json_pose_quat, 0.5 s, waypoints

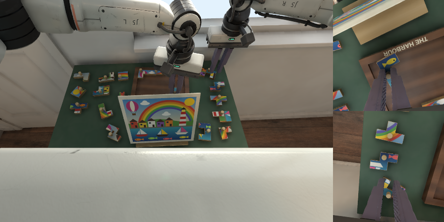R 565 -197 70, 0 0 -100, -2 100 0, 18. L 446 -30 77, -1 2 -100, 25 97 2, 10. Base. Head 0 62. Camera 134 0 523, 47 0 -88, 0 -100 0
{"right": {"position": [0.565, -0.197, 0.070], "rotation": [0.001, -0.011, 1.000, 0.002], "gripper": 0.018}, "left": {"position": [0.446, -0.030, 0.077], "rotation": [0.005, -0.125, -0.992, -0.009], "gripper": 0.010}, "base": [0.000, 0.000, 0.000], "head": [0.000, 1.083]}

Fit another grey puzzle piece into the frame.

{"right": {"position": [0.565, -0.196, 0.070], "rotation": [0.001, -0.011, 1.000, 0.001]}, "left": {"position": [0.454, -0.060, 0.057], "rotation": [0.001, -0.192, -0.981, -0.007], "gripper": 0.000}, "head": [-0.002, 1.081]}
